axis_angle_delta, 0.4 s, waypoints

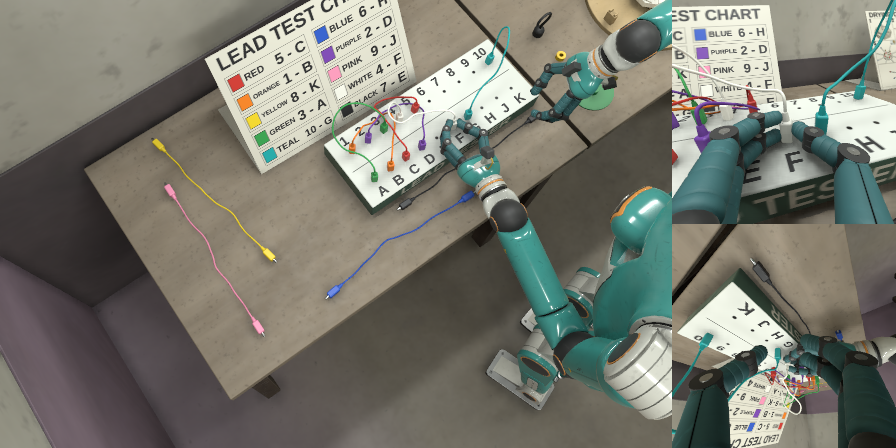R 428 -172 141, 37 34 -87, -68 73 0, 36, tips 0 -27 145, 12 26 146, -12 26 147. L 541 -50 71, 89 -45 -10, -46 -88 -12, 9, tips 0 16 144, 12 -10 146, -12 -9 147. Base. Camera 320 608 1351, 21 -24 -95, -77 -64 0

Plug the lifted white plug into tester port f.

right position: 0.0 0.0 -0.1; rotation: 0.04 1.00 -0.03 0.1; gripper: 3.6; thumb: 0.0 0.0 0.0; index: 0.0 0.0 0.0; middle: 0.0 0.0 0.0
left position: 0.0 0.0 -0.2; rotation: 0.10 0.99 0.09 0.2; gripper: 2.5; thumb: 0.0 0.8 0.1; index: 0.0 -1.1 0.0; middle: 0.0 -1.2 0.0
base: 0.0 0.0 0.0
